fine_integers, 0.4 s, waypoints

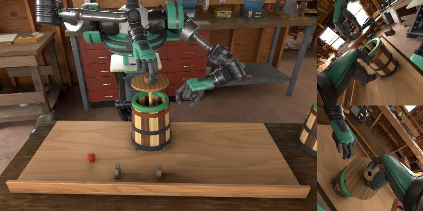R 478 43 1064, 1 -1 -100, 96 29 1, 35, tips 15 19 124, 24 71 125, 6 69 125, -10 43 56, -22 42 51. L 507 184 961, -4 -34 -94, 14 93 -34, 36, tips 15 -22 125, 23 -72 125, 6 -73 125, -10 -40 66, -21 -39 60. Base. Camera 1305 -15 1440, -85 9 -52, 11 99 -1
47801,4326,106386,18617,25137,-14,3523,1535,1948,12430,2400,7056,12530,559,6886,12510,-983,4292,5613,-2189,4200,5058,50653,18363,96096,-2327,-30658,5427,3575,1511,-2152,12482,2321,-7198,12546,615,-7257,12535,-975,-4019,6594,-2124,-3914,5959,0,0,0

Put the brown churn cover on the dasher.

47752,4343,105660,18573,25075,-81,2050,1697,4600,11743,2227,5683,12149,540,5649,12082,-994,4314,5611,-2154,4202,5047,50641,18370,96101,-2328,-30661,5427,3557,1439,-2194,12484,2335,-7249,12513,576,-7267,12520,-959,-4026,6639,-2058,-3914,5921,-1,-5,-2
